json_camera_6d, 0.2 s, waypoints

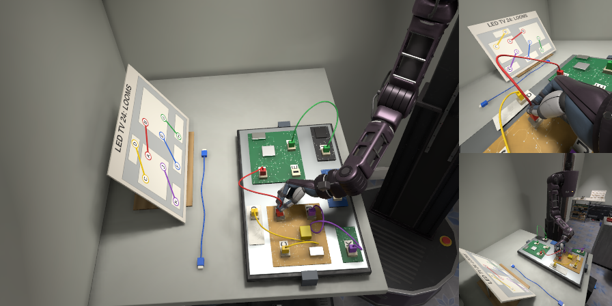R 139 145 1085, -59 78 21, -53 -57 63, 0, tips 13 34 105, 14 43 105, 4 48 105, -8 36 47, -18 35 43. Base. Camera 1040, -6 -62 -78
{"arm": {"position": [0.139, 0.145, 1.085], "rotation": [-0.609, -0.267, -0.747, -0.526, -0.569, 0.632], "gripper": 0.000, "thumb": [0.013, 0.034, 0.105], "index": [0.014, 0.043, 0.105], "middle": [0.004, 0.048, 0.105], "ring": [-0.008, 0.036, 0.047], "little": [-0.018, 0.035, 0.043]}, "base": [0.000, 0.000, 0.000]}

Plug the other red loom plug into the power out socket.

{"arm": {"position": [0.139, 0.145, 1.088], "rotation": [-0.634, -0.290, -0.717, -0.495, -0.560, 0.664], "gripper": 0.000, "thumb": [0.015, 0.056, 0.096], "index": [0.018, 0.023, 0.095], "middle": [0.003, 0.048, 0.105], "ring": [-0.008, 0.036, 0.047], "little": [-0.018, 0.035, 0.044]}, "base": [0.000, 0.000, 0.000]}
